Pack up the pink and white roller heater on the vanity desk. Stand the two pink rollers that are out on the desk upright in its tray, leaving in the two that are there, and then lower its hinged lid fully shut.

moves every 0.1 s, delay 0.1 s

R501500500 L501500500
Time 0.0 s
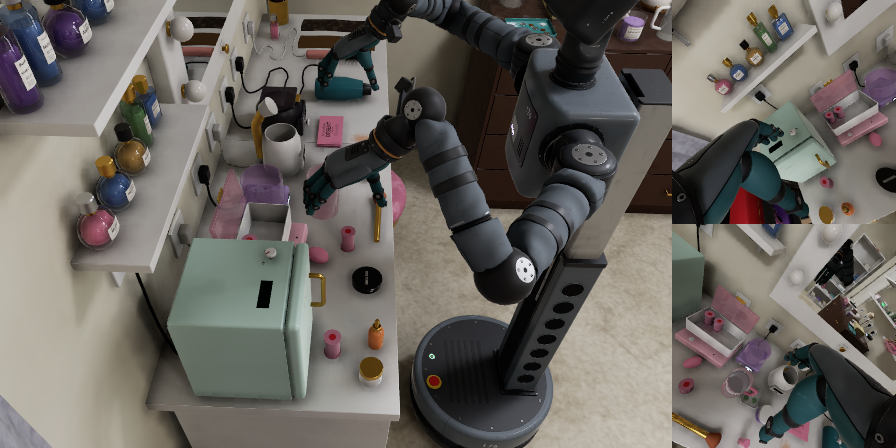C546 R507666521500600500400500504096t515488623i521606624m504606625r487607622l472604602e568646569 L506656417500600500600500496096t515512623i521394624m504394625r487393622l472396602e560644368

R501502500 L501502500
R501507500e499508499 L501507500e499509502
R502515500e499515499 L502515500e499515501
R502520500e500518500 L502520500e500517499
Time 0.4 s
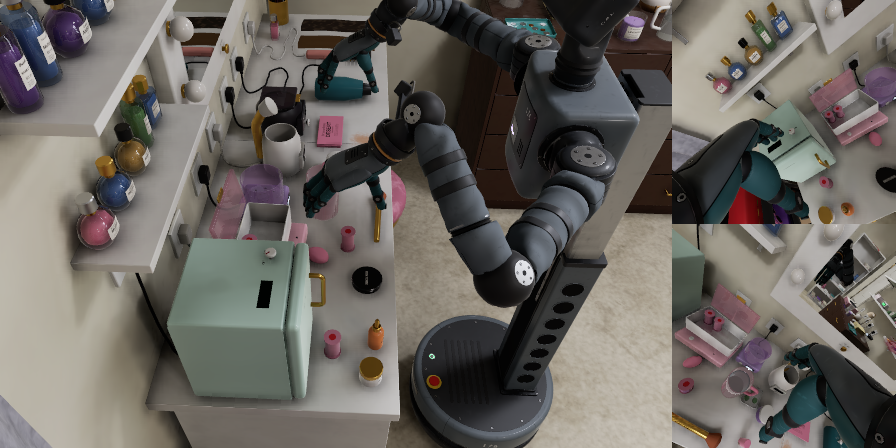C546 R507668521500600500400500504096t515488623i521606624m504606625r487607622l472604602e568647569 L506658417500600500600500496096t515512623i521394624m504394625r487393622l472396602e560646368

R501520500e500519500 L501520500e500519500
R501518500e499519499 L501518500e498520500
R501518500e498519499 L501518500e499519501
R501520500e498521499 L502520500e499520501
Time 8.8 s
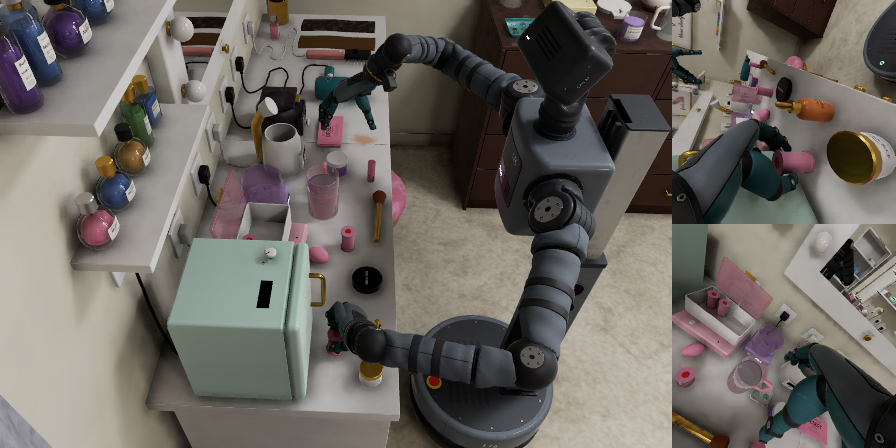C546 R507693521500600500400500504096t515488623i521606624m504606625r487607622l472604602e568673569 L502744405450586511479500402030t515476624i524430625m506432625r491460564l479461558e579691360

L518477525500498500500
L516476536500497499500r500500497l500500498
L507475541500495499500t501489498m500505498r499500497l500500498
L498474543500494499500l500500498
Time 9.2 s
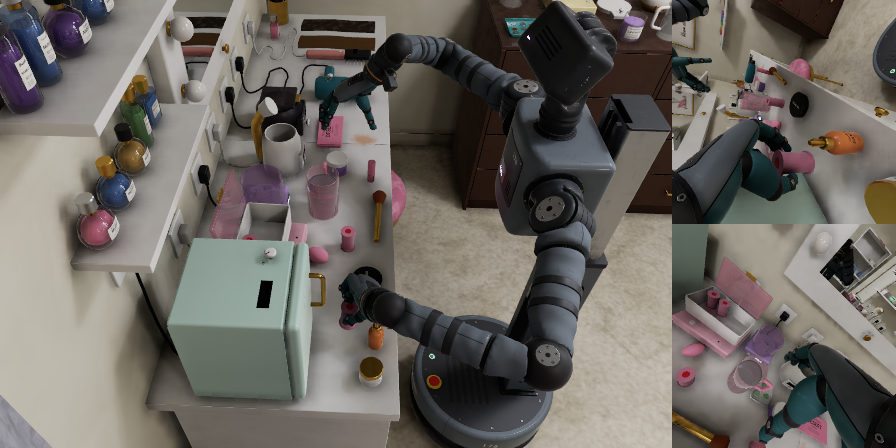C546 R507693521500600500400500504096t515488623i521606624m504606625r487607622l472604602e568673569 L509734418450586508483500401030t515476624i524431626m506432625r491460560l479461555e583686358

L488473542501493498500r500499497l500499498
L481474540501493498500r500499498l500499498
L476476538501492498500e459502526
L473479537500492499500
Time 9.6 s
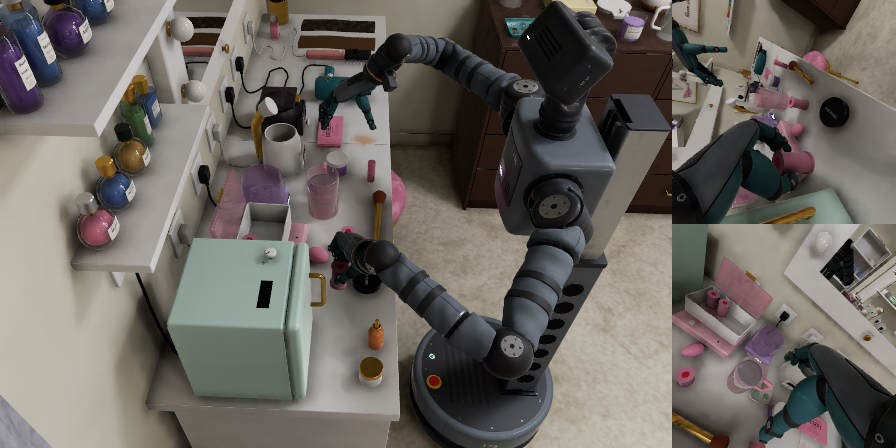C546 R507693521500600500400500504096t515488623i521606624m504606625r487607622l472604602e568673569 L501723435452587504493500400030t515476624i523431626m506432625r490459557l479460552e570689364

L470482537500493499500t501487497r500499499l500499499
L468485536501493499500t501486497i499508498m500506498
L465490534501494499500r500499499
L463494532500494499500r499499499l500499499
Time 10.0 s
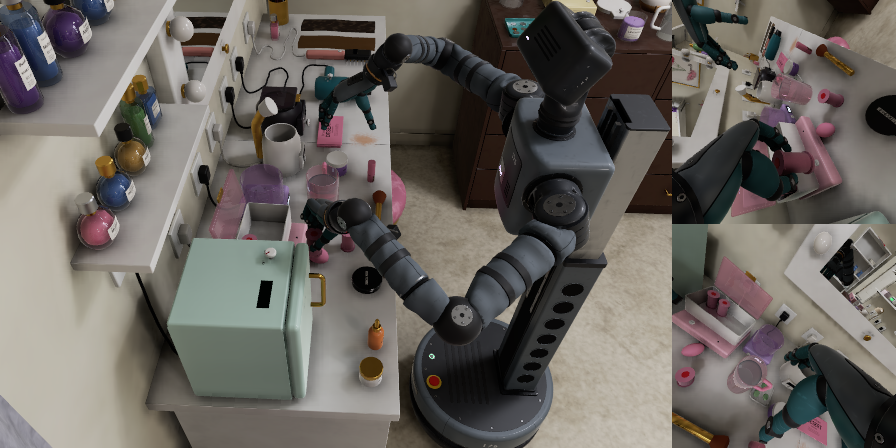C546 R507693521500600500400500504096t515488623i521606624m504606625r487607622l472604602e568673569 L487716451454589499504501400030t515476624i523431626m507432625r490459557l478459551e553688378

L460498530500494499500r499498499
L460501527500494500500
L463504522500493500500
L468505517501491499500
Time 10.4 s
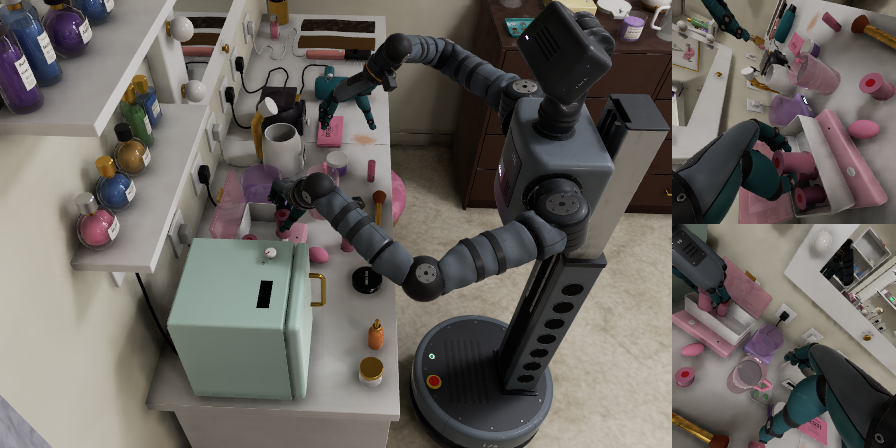C546 R507693521500600500400500504096t515488623i521606624m504606625r487607622l472604602e568673569 L469715464456590494514500401030t515476624i524431626m507432625r490457556l478458551e541685398

L477505509501492499500
L487505503500494500500
hold
L500501498
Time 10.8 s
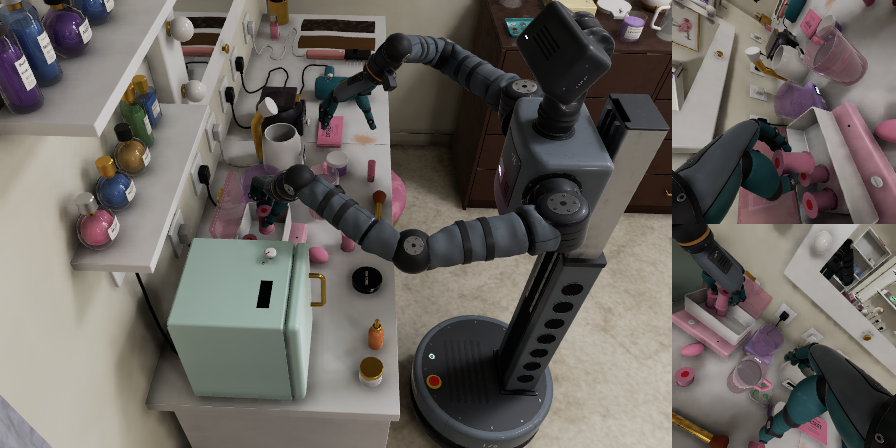C546 R507693521500600500400500504096t515488623i521606624m504606625r487607622l472604602e568673569 L460717468459590489524500403030t515476624i523431626m507432625r490457556l478458550e537683411

hold
hold
hold
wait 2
L503500498
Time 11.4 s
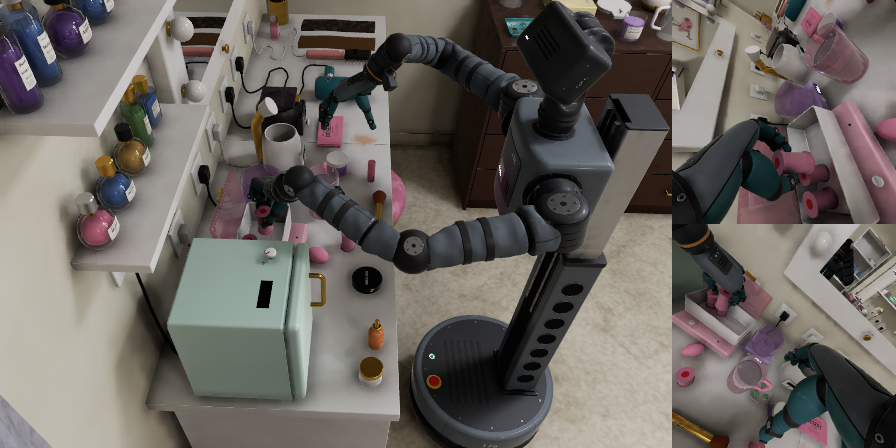C546 R507693521500600500400500504096t515488623i521606624m504606625r487607622l472604602e568673569 L460718467458590490524500403030t515476624i523431626m507432625r490457556l478458550e537683412

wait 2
L502499499
hold
L502503499
L502510499
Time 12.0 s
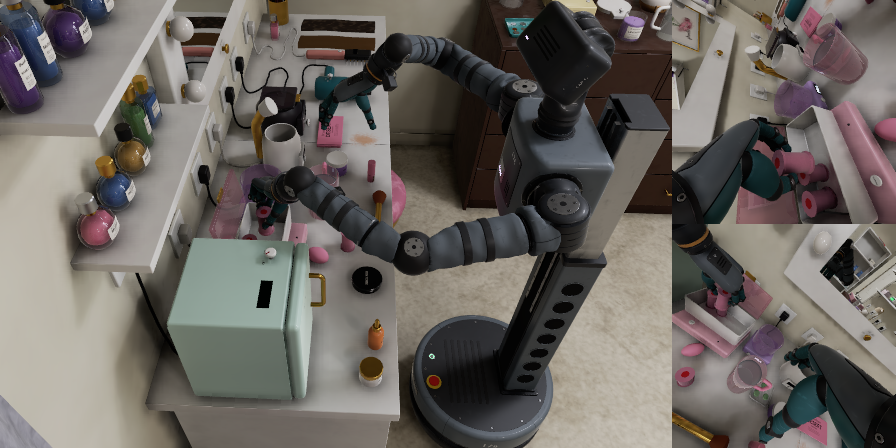C546 R507693521500600500400500504096t515488623i521606624m504606625r487607622l472604602e568673569 L460718467458590490524500403030t515476624i523431626m507432625r490457556l478458550e537683411

L502518499
L502523499
L502526499
L502526499
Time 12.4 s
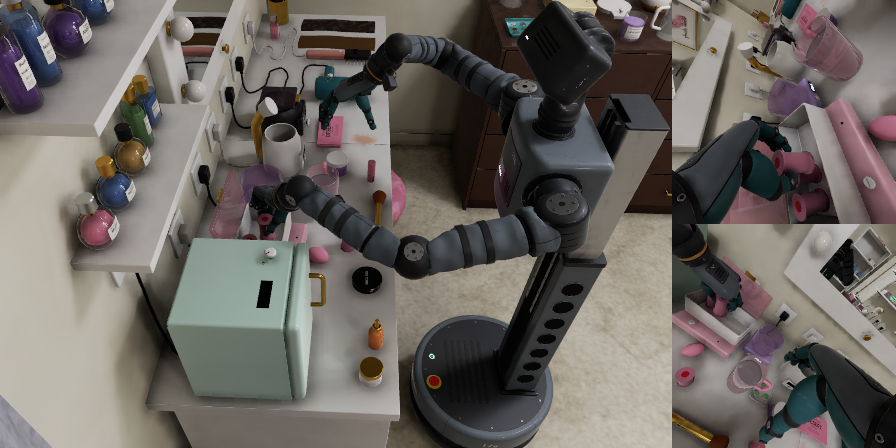C546 R507693521500600500400500504096t515488623i521606624m504606625r487607622l472604602e568673569 L460725467458590490524500403030t515476624i523431626m507432625r490457556l478458550e538687411

L502522499
L502517499
L502512499
L502509499
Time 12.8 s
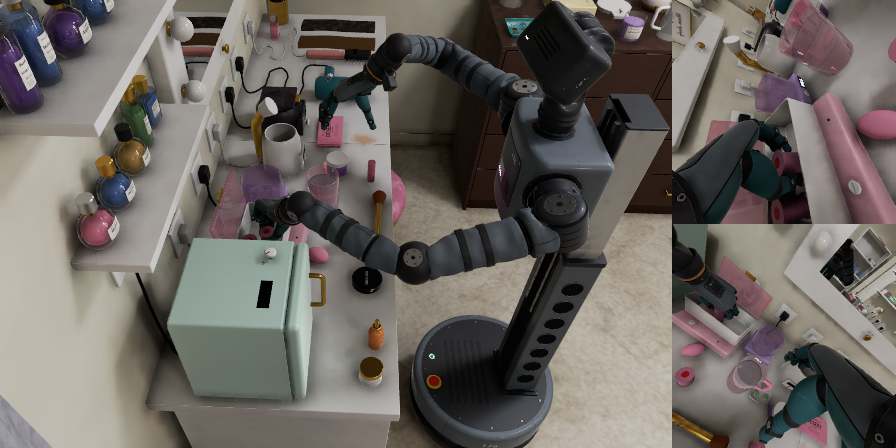C546 R507693521500600500400500504096t515488623i521606624m504606625r487607622l472604602e568673569 L460735467458590490524500403030t515476624i523431626m507432625r490457556l478458550e539692412

L501506499t501493499i500504499m500503499
Lt500499500i500501500m500501500
L502500499t500501500i500499500m500499500
Lt500501500i500498500m500498500
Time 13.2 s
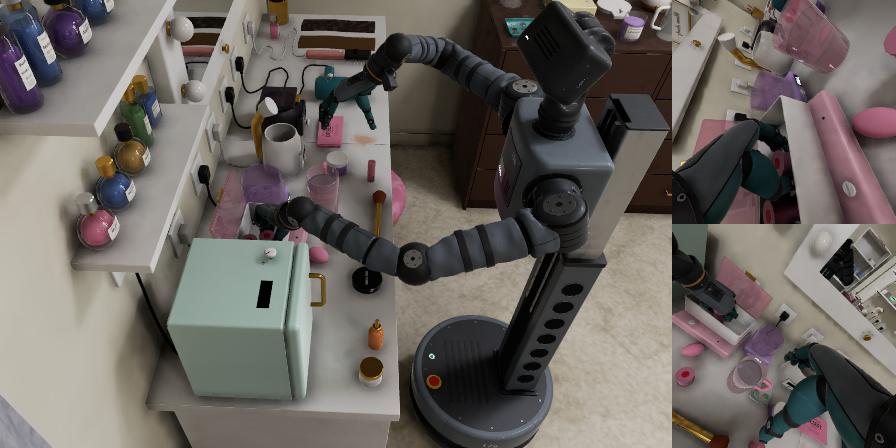C546 R507693521500600500400500504096t515488623i521606624m504606625r487607622l472604602e568673569 L460738467458590490524500403031t515477625i524431626m507432625r490457556l478458550e539693413

Lt500502500i500497500m500497500
Lt500502500i500497500m500497500
Lt500505500i500494500m500494500r500502504l500502503
Lt500504500l500501503
Li500497500m500496500r500502507l501502506
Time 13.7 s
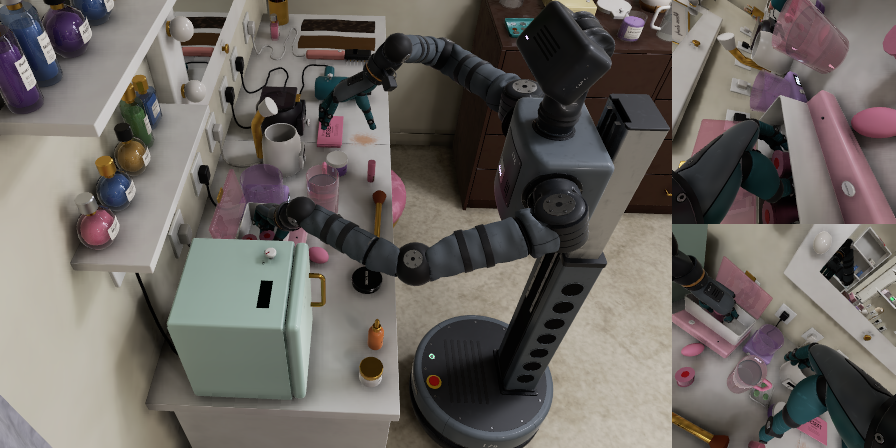C546 R507693521500600500400500504096t515488623i521606624m504606625r487607622l472604602e568673569 L460738467458590490524500403041t515481625i524425626m507426625r490458558l478459552e539693413

Lr500500504l501501503
Lr500500504
Ll500500502
Lr500500502
Lr500500502
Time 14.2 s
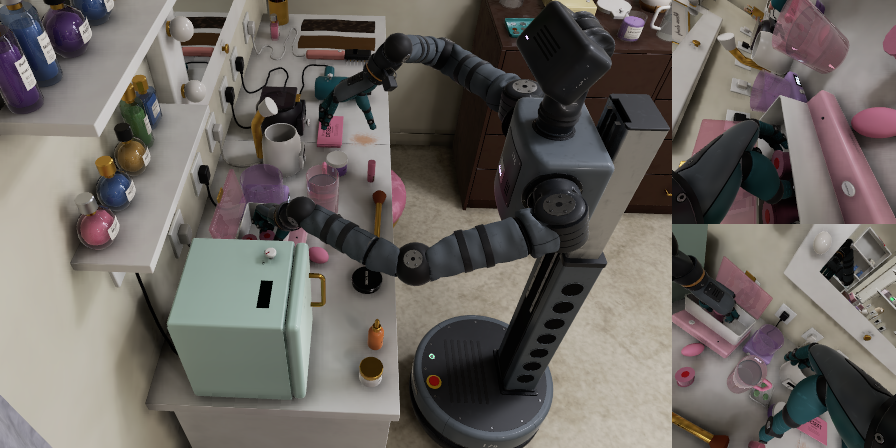C546 R507693521500600500400500504096t515488623i521606624m504606625r487607622l472604602e568673569 L460738467458590490524500403045t515483625i524423626m507424625r490459564l478460557e539693413

Ll501500502
L502494499r500501501e498494501
L502485499
L502476499t500505500i500495500m500495500
L502472499t500507500i500493500m500493500
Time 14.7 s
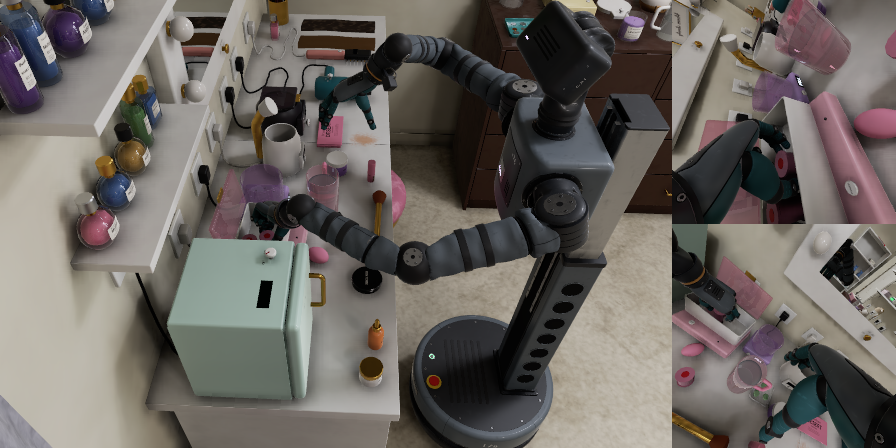C546 R507693521500600500400500504096t515488623i521606624m504606625r487607622l472604602e568673569 L460735467458590490524500403045t515483625i524423626m507424625r490460566l479461559e539691412

L510472501501499501500t500506500
L525476505503498502500
L538485508503498503500
L547497510503498503500
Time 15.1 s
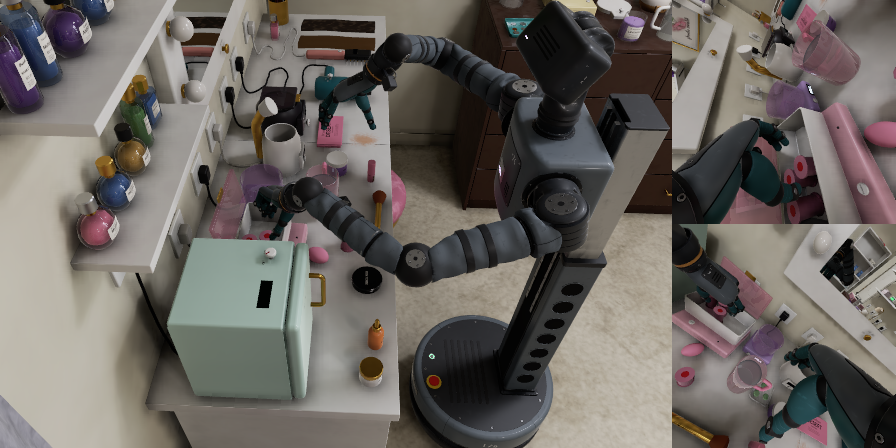C546 R507693521500600500400500504096t515488623i521606624m504606625r487607622l472604602e568673569 L465724469457590491525502403058t515490625i524417626m507417625r490460566l479461559e539688406

L550506512504498503500
L550508513504498503500
R501500499 L551509513504499503500
L551509513504499503500
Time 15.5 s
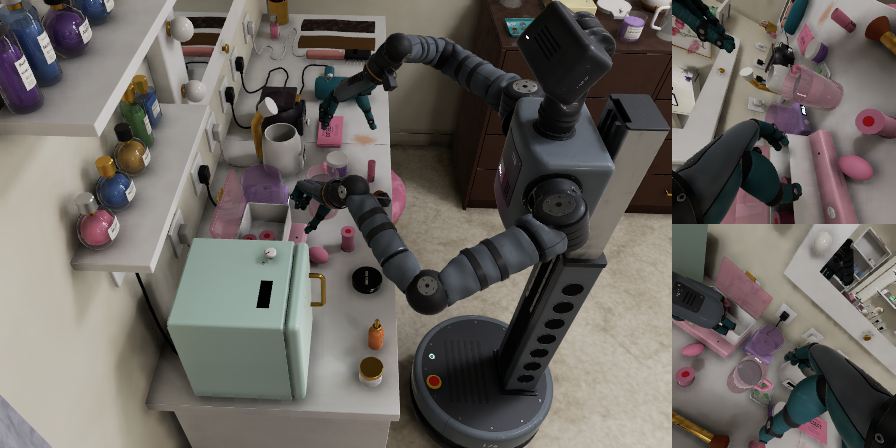C546 R507693521500600500400500504096t515488623i521606624m504606625r487607622l472604602e568673569 L485725474452587494528509404058t515490625i524417626m507417625r490460566l479461559e544694396

L546511511504498503500
L539515509503498503500e510518500
L528517506502499502500
L516516504502500501500
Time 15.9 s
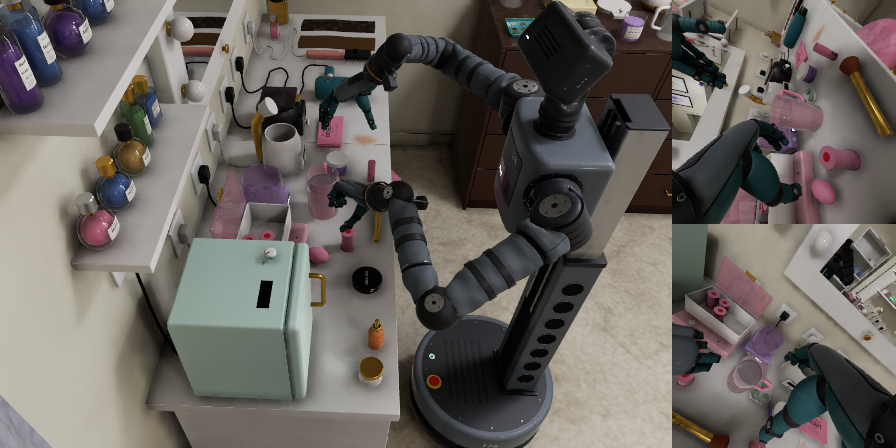C546 R508693521500600500400500504096t515488623i521606624m504606625r487607622l472604602e568673569 L505730480447585497530515406058t515490625i524417626m507417625r490460566l479461559e549703394

L507512501
hold
L501501499
hold
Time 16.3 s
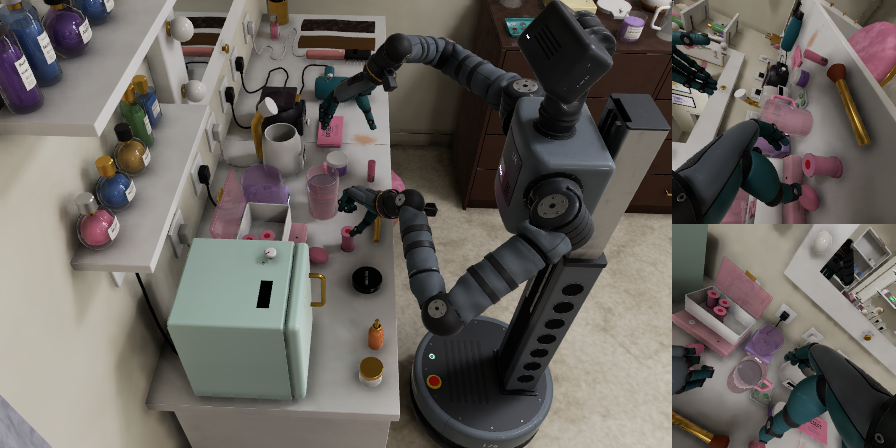C546 R507693521500600500400500504096t515488623i521606624m504606625r487607622l472604602e568673569 L509735481447585499530517406058t515490625i524417626m507417625r490460566l479461559e552707394

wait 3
L500499499
L499499499500499501500
hold
L501500500500500500500
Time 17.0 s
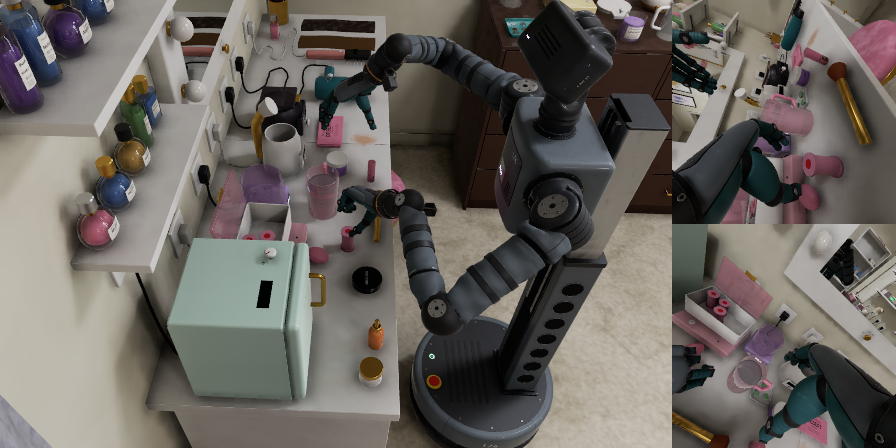C546 R507693521500600500400500504096t515488623i521606624m504606625r487607622l472604602e568673569 L508735481446584498531517406058t515490625i524417626m507417625r490460566l479461559e552707394

hold
L501500499t500497500i500502500m500503500
L501506499t500495500i500501500m500502500
L502514499t501491499i500504499m500504499r500500498l500500498
L502518499t500497500i500504500m500503500r500500501l500501500
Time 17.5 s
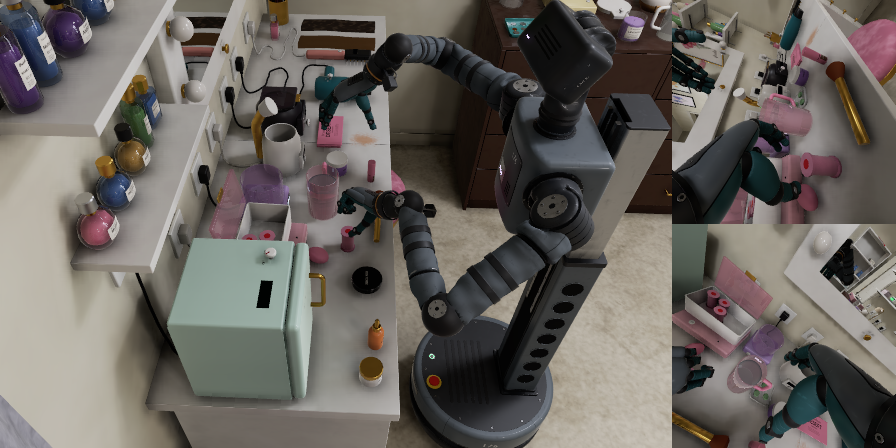C546 R507693521500600500400500504096t515488623i521606624m504606625r487607622l472604602e568673569 L508737481446584498530517406053t515486625i524418626m507419625r490460566l479461559e552707394

L501519499t500497500i500502500r500500501
L501520499t500502500i500501500l500500501
L502519499t500499500i500503500m500502500
L501515499t500496500i500505500m500505500
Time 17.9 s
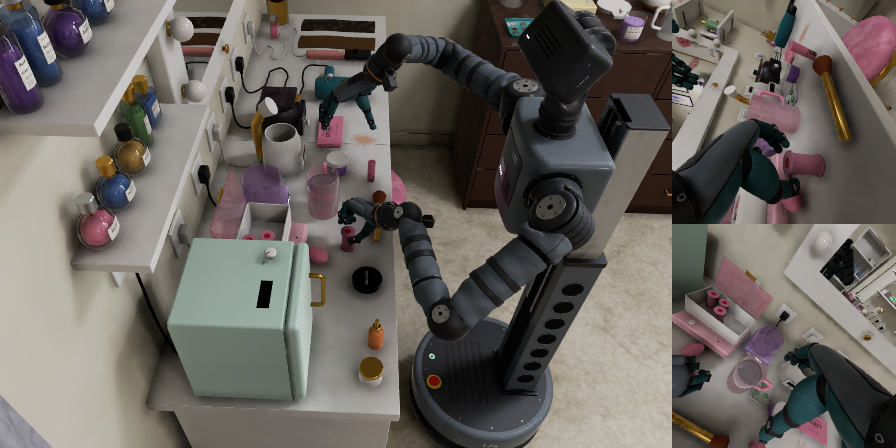C546 R507693521500600500400500504096t515488623i521606624m504606625r487607622l472604602e568673569 L508746481446584498530517406047t515483624i524421625m507422625r490460566l478461559e555711394

L501511499i500505500
L501506499t500496500i500505500m500505500
Lt500496500i500505500m500505500
Lt500496500i500505500m500505500
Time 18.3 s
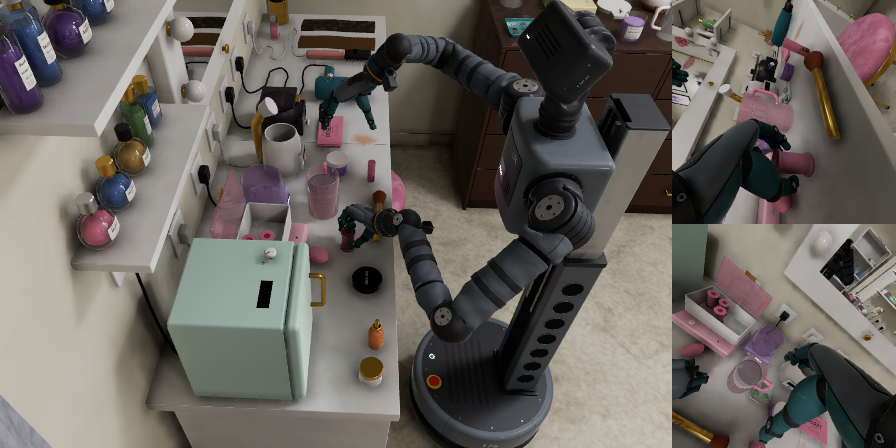C546 R507693521500600500400500504096t515488623i521606624m504606625r487607622l472604602e568673569 L508750481446584498530517406037t515479624i524427625m507427625r490460566l478461559e557714394

Lt500496500i500505500m500505500
Lt500498500i500501500m500501500
Lt500492498i499503499m500502499r500500498l501500499
L501498499t501486497i499505499m499504498r500500497l501500497
L501490500t501485496i499507498m499506497
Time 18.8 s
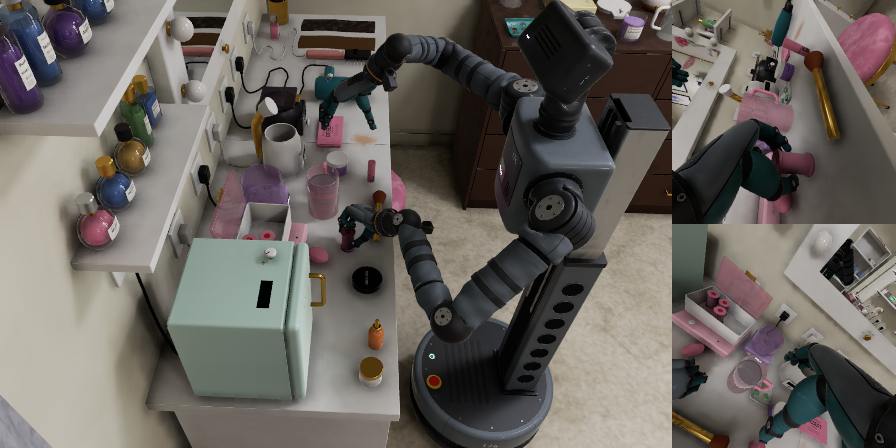C546 R507693521500600500400500504096t515488623i521606624m504606625r487607622l472604602e568673569 L508750481446584498530517406033t515478625i524430626m507430625r490460566l478461559e557714394

L501480500t501486497i499508498m500507498r500500497l501500497
L500471500i499509498r500500497
L497466499500498500500l501499498
L485464500500495499500r500500497l500500498e482480507
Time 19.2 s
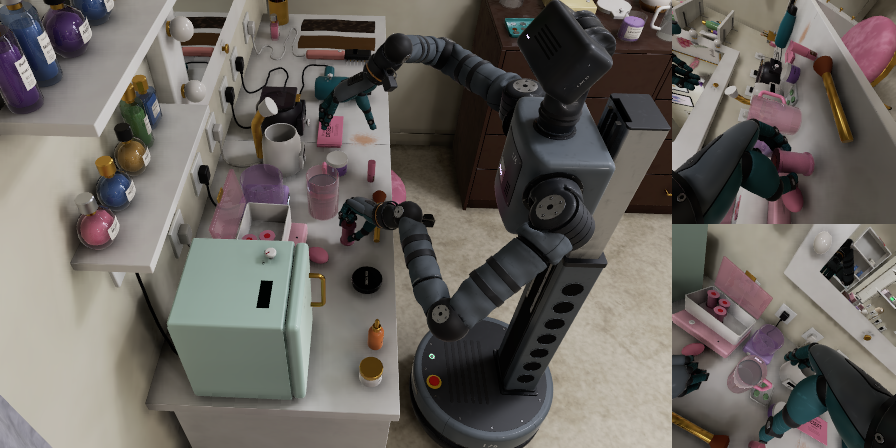C546 R507693521500600500400500504096t515488623i521606624m504606625r487607622l472604602e568673569 L508742481446584498530517406031t515476624i524430625m506431625r490460562l479461556e554711394

L471464501501493498500
L460469501501492498500r500499497l500500498
L455475501500491498500
L453479500500491498500
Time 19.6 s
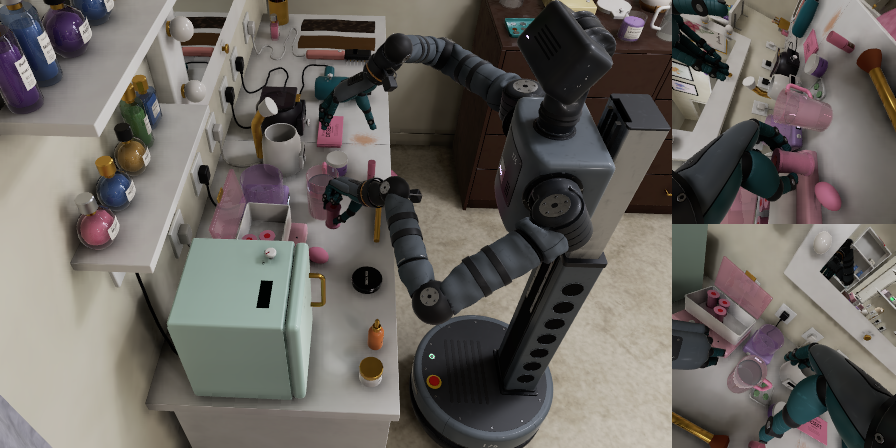C546 R507693521500600500400500504096t515488623i521606624m504606625r487607622l472604602e568673569 L496727481449586494539517410031t515476624i524430625m507431625r490460559l479461553e546702399

L453480500501491498500r500499498l500499499
L452482499501490498500
L451485499501489498500
L455490499501490499500r500499499l500499499
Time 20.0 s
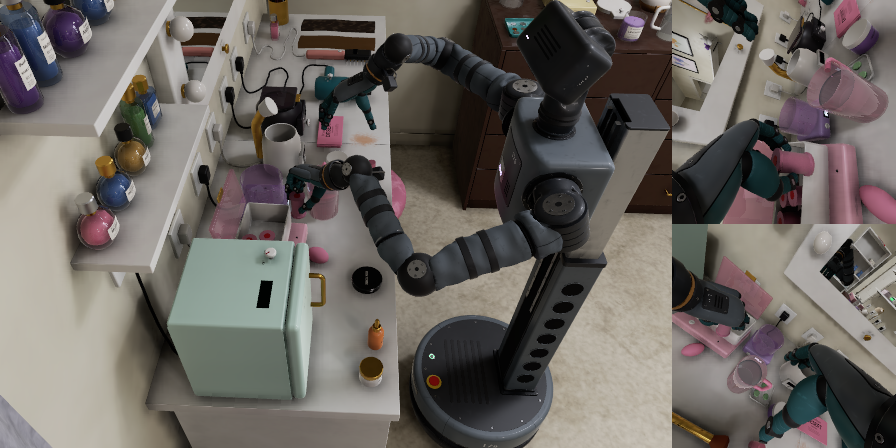C546 R507693521500600500400500504096t515488623i521606624m504606625r487607622l472604602e568673569 L475719481454588487553515416031t515476624i524430625m507431625r490459557l478459552e540694409

L461495499501491499500
L473502498500493499500
L485506497500495500500
L494505497
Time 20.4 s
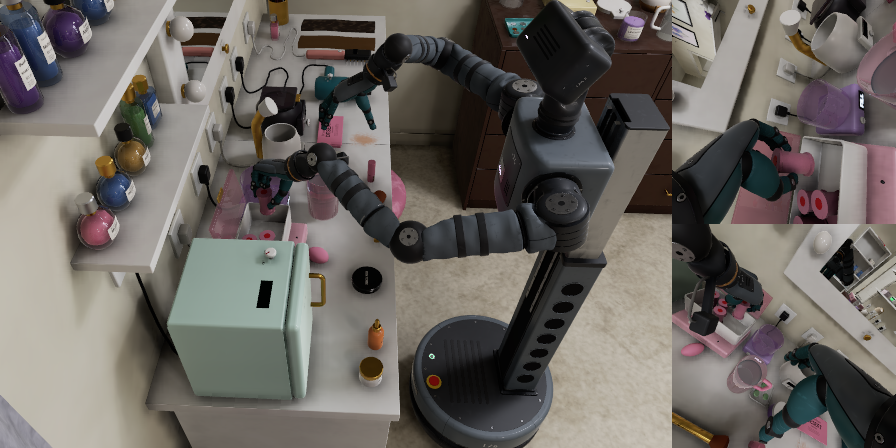C546 R507693521500600500400500504096t515488623i521606624m504606625r487607622l472604602e568673569 L458717481460590482564513425031t515476624i524431625m507431625r490458556l478458551e537687422

L499502498
hold
hold
hold
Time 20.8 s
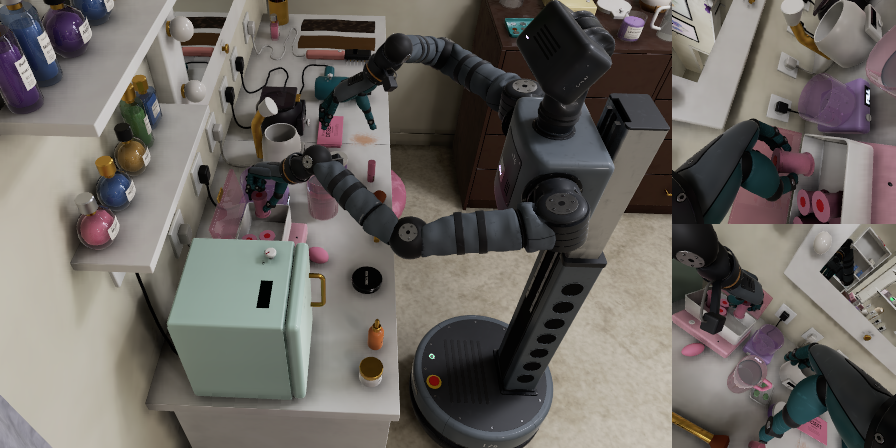C546 R507693521500600500400500504096t515488623i521606624m504606625r487607622l472604602e568673569 L456718480460589481566514426031t515476624i524431625m507431625r490458556l478458551e537687424

hold
L502507498
L502515498
L501521498
L501525499
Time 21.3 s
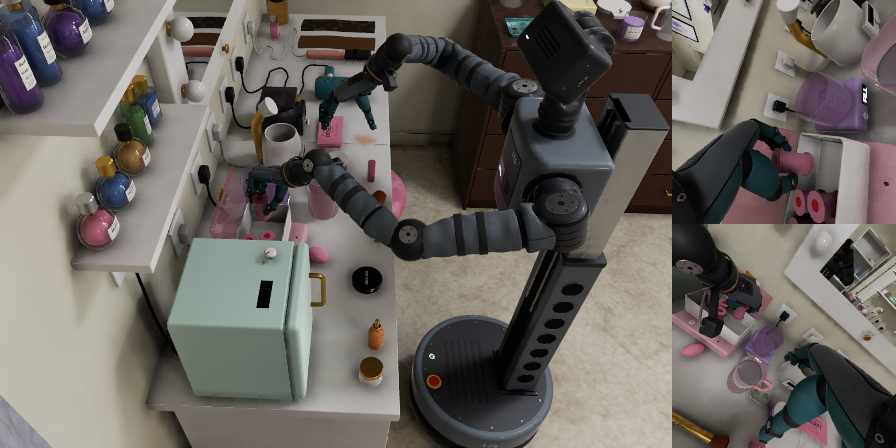C546 R507693521500600500400500504096t515488623i521606624m504606625r487607622l472604602e568673569 L456722480459589481566514426031t515476624i524431625m507431625r490458556l478458551e537689423

L502526499
L502525499
L502520498t500486497r499499500
L502514499
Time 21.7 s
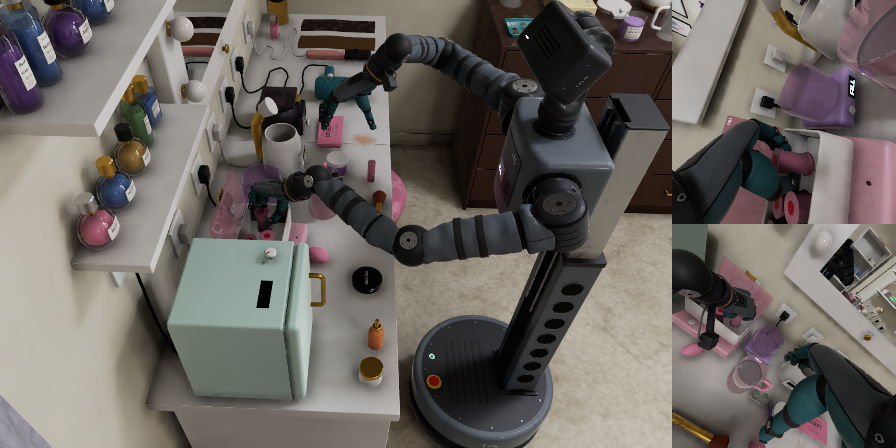C546 R507693521500600500400500504096t515488623i521606624m504606625r487607622l472604602e568673569 L456733480459589481566514426031t515476624i524431625m507431625r490458556l478458551e539694425

L502510499
L502508499t500489498i500506499m500505499
L502504499t500496500i500502500m500502500
Lt500501500i500499500m500499500
